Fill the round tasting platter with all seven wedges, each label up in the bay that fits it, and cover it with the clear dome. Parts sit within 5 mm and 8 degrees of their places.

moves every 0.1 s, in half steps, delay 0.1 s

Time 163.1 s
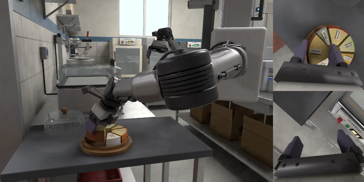C511 R527512568467582454410488543094e594523629 L461570431451582530553500585057e522512347

L500528500
L502522501
L500516500
hold
hold
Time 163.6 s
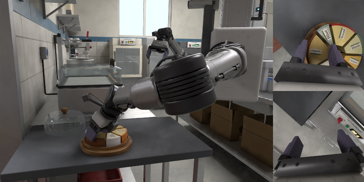C511 R527512568467582454410488543094e594523629 L461576431451582530553500585057e521515348

L500500500500500500515
hold
hold
hold
hold
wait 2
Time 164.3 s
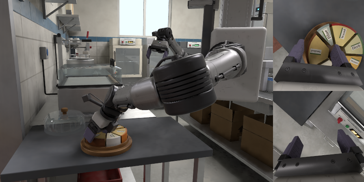C511 R527512568467582454410488543094e594523629 L461576431451582530553500585072e521515348

hold
L500488500500500500480
L497470503
L484440518499498498500e486478506
L468418536497498495500e463474525
L444418561496498493500e435474550
L428438581496496493500e413472576
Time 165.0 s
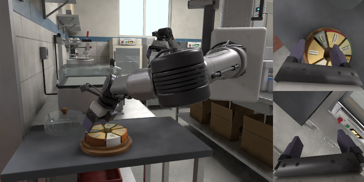C511 R528512568467582453410488543094e594523629 L458565434452583529552500585065e518511350

L420464593494494492500e404480597
L419486597495494490500e409490609
L417500596495494490500e420496614
L417502596495494490500
L416502598495494490500
